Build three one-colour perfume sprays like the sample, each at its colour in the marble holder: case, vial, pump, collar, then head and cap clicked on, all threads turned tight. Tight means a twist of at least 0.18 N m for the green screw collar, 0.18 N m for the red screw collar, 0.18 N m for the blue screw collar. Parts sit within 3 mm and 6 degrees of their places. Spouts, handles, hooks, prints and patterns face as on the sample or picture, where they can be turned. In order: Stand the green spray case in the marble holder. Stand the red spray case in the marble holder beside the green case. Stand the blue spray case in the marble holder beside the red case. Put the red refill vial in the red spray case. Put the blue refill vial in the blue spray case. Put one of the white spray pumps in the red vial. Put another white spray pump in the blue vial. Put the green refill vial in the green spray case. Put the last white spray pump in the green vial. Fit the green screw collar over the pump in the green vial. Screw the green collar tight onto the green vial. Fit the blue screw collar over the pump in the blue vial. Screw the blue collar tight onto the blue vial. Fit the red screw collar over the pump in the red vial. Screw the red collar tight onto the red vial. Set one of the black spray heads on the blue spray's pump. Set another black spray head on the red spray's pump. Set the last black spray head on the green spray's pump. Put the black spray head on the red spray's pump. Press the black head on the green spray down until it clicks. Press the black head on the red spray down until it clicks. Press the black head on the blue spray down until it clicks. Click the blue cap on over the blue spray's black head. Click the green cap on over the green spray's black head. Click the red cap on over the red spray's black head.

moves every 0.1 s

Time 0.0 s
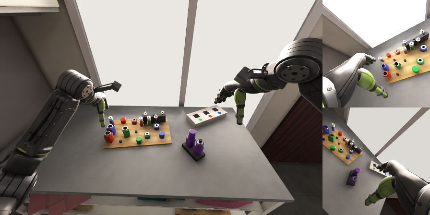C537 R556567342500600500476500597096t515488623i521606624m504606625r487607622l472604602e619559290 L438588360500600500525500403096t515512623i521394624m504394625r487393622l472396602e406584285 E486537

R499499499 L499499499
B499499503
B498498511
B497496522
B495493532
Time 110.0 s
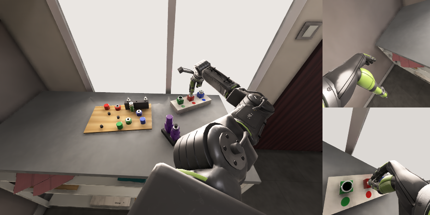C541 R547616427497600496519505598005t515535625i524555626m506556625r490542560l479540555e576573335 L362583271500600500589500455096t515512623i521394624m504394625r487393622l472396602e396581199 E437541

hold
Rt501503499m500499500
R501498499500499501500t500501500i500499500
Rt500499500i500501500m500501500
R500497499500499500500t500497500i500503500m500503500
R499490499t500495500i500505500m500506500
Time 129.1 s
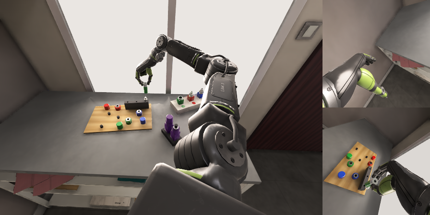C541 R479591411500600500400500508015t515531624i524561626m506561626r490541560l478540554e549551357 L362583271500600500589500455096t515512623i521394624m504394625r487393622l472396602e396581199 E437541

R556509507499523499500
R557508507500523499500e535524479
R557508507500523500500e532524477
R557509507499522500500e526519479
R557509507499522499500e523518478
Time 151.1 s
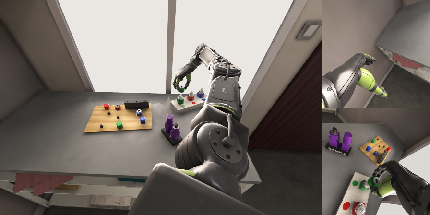C541 R528604418500600499403500475029t515524624i524568625m506568625r490543555l478542551e552554355 L362583271500600500589500455096t515512623i521394624m504394625r487393622l472396602e396580199 E437541

R501498497
hold
hold
hold
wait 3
R500504498502500501500
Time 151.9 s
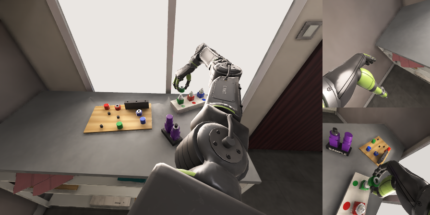C541 R528604418500600499403499475029t515524624i524568625m506568625r490543555l478542551e553554355 L362583271500600500589500455096t515512623i521394624m504394625r487393622l472396602e396580199 E437541

R500511498
R501516497502500501500
R501517498
R501516498
R500511498
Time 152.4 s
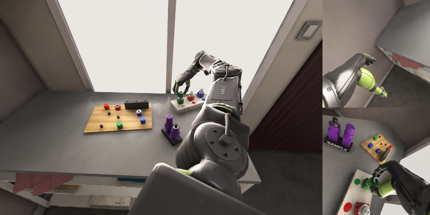C541 R528614419499600502403499475029t515524624i524568625m506568625r490543555l478542551e554555354 L362583271500600500589500455096t515512623i521394624m504394625r487393622l472396602e396580199 E437541

R500505498
hold
Rt502520494
hold
hold
hold
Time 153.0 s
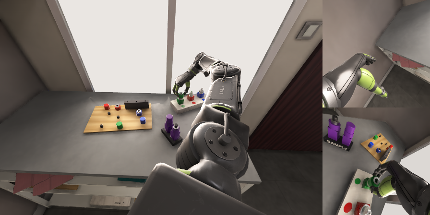C541 R528615419499600502403499475029t515524624i524568625m506568625r490543555l478542551e554555354 L362583271500600500589500455096t515512623i521394624m504394625r487393622l472396602e396580199 E437541

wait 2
R501499498
R501500498
R500501498
R500501498
R500500498
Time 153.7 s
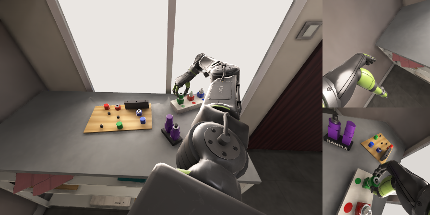C541 R528616419499600502403499475029t515524624i524568625m506568625r490543555l478542551e553555355 L362583271500600500589500455096t515512623i521394624m504394625r487393622l472396602e396580199 E437541

R500499498
R500500498
R500501498
R501501498
R501500498
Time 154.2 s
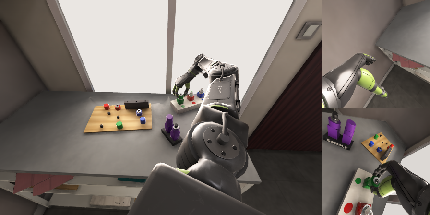C541 R528617419499600502403499475029t515524624i524568625m506568625r490543555l478542551e552555355 L362583271500600500589500455096t515512623i521394624m504394625r487393622l472396602e396580199 E437541

hold
hold
hold
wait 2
R500500497500515500500
R500500497500531500500
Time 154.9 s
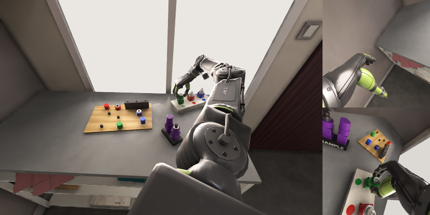C541 R529617419499600501400499491029t515524624i524568625m506568625r490543555l478542551e557556353 L362583271500600500589500455096t515512623i521394624m504394625r487393622l472396602e396580199 E437541

R501499498501538500500
R500500498501543500500t503520495m500490496
R500500498501546500500
R500499498500541500500
R500499498500537501500
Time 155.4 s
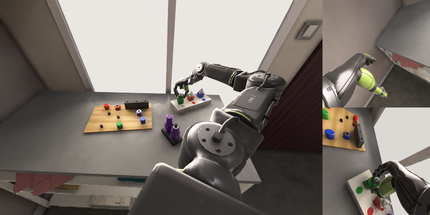C541 R529617419501600501422500563029t515524624i524568625m506568625r490543555l478542551e577555338 L362583271500600500589500455096t515512623i521394624m504394625r487393622l472396602e396580199 E437541

R501500497501534501500
R501500497501531500500
R500500497500529500500
R500500497499529500500e497492503
R500501497499531500500
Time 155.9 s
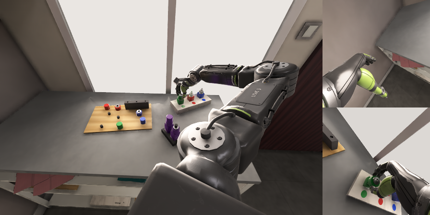C541 R529618419501600501464499593029t515524624i524568625m506568625r490543555l478542551e578546336 L362583271500600500589500455096t515512623i521394624m504394625r487393622l472396602e396581199 E437541

R500501498500535500500
R501500498500537499500
R501500498500541499500
R501501499500547499500
R501501499500551499500
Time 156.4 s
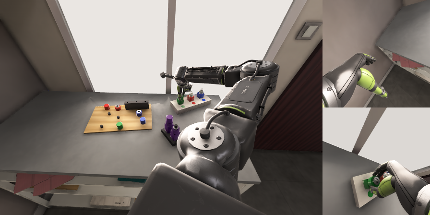C541 R529618419501600500546499589029t515524624i524568625m506568625r490543555l478542551e572547343 L362584271500600500589500455096t515512623i521394624m504394625r487393622l472396602e396581199 E437541

R502500498500552499500
R502500498500551499500
R502500498500552499500
R502500498500552499500
R502500498499551499500
